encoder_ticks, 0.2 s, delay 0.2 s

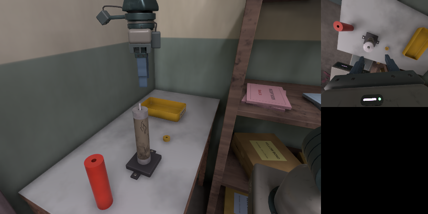R joints -1 7 -7 100 0 73 -33, 489 -41 292, 1 -1 -100, 46 -89 1, 62. Torso joints 418. Camera 255 323 424, 41 -79 -46, -89 -45 -1
2035,2126,1970,3187,2050,2873,1675,62,418

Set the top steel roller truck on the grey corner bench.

1999,2155,1974,3256,2053,2777,1905,62,418
